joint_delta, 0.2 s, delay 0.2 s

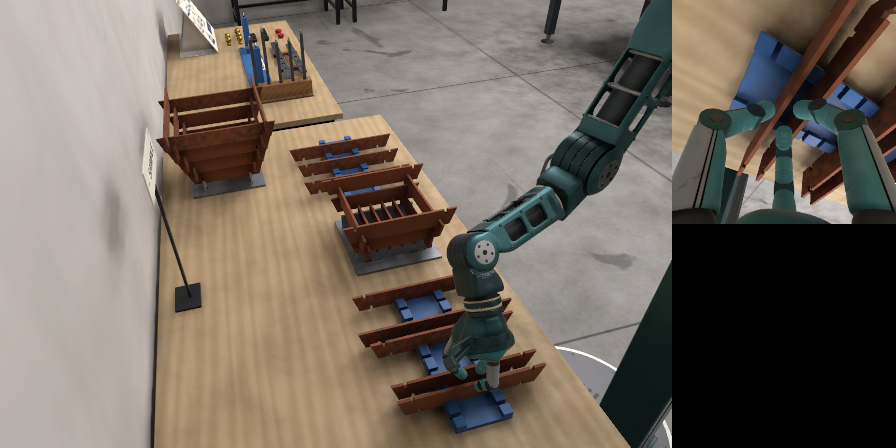R joints -84 27 54 40 -71 98, 62 465 72, 0 0 -100, 91 -41 0, 23, tips 0 -20 153, 17 10 153, -17 10 152. Torso joints 793. Base. Camera -222 966 851, 63 -47 -62, -63 -78 -5

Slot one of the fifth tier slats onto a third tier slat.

R501518421516546455494t500504500i496498500m503498500 B500500500
